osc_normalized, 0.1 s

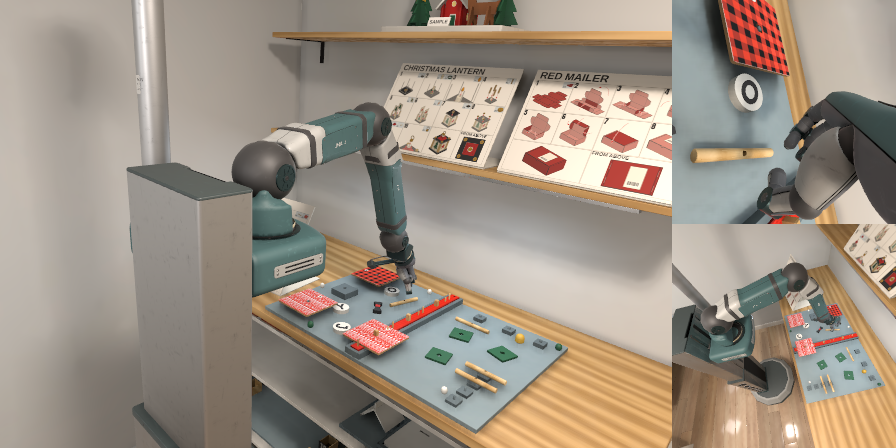R 682 80 938, 19 -29 -94, 84 54 0, 16, tips 17 25 105, 17 67 106, 6 44 73. Base. Camera -484 -718 1582, 68 66 -30, 71 -70 5

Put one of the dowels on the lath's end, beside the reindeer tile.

[0.000, 0.000, 0.000, 0.000, 0.000, 0.000, 0.62, 0.000, 0.000, 0.000, 0.000, 0.000, 0.000, 0.000, 0.000, 0.000, 0.000, 0.000, 0.000]
